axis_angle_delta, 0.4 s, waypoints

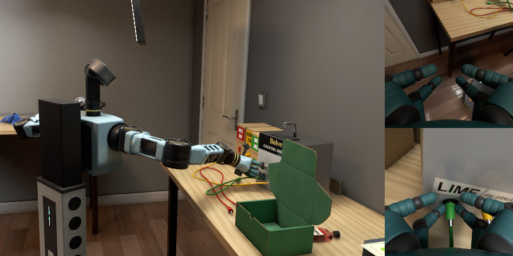R 515 -568 64, 76 -47 -46, -36 -88 30, 32, tips 19 -24 109, 19 24 109, -19 17 132, -19 -12 132. L 348 284 154, 50 -65 -57, -79 -61 0, 34, tips 19 25 110, 19 -25 109, -19 -21 131, -19 21 131. Base. Camera -847 -1389 546, 73 66 -18, 68 -74 4

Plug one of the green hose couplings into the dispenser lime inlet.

right position: -0.4 0.2 0.0; rotation: -0.41 -0.91 -0.01 0.8; thumb: 0.0 0.0 0.0; index: 0.0 0.1 0.0; middle: 0.0 -1.7 -0.6; ring: 0.0 1.5 -0.5
left position: 0.3 -0.1 0.0; rotation: 0.25 0.97 -0.01 0.2; gripper: 3.3; thumb: 0.0 0.0 0.0; index: 0.0 0.0 0.0; middle: 0.0 -0.1 0.0; ring: 0.0 0.1 -0.1
base: 0.0 0.0 0.0
